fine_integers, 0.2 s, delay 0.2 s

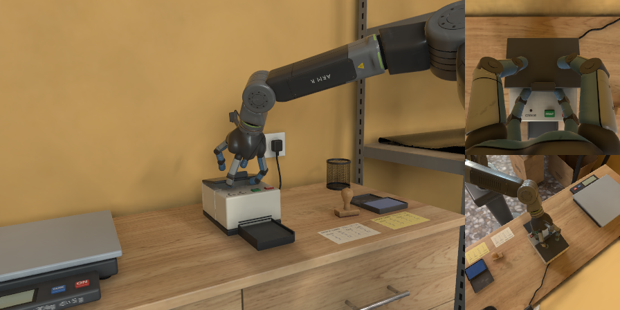R 101 -632 132, 0 -56 -83, -71 59 -40, 70, tips 0 -43 146, 43 0 146, 0 43 147, -43 0 147. Camera 466 174 330, -40 -90 -17, -91 41 -4
10100,-63198,13153,10707,-25930,7946,6982,0,-4312,14631,4306,22,14644,23,4270,14693,-4302,-20,14661

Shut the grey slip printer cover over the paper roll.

10073,-62455,13180,10721,-25936,7909,7010,0,-4335,14636,4361,25,14613,40,4276,14693,-4358,-36,14616
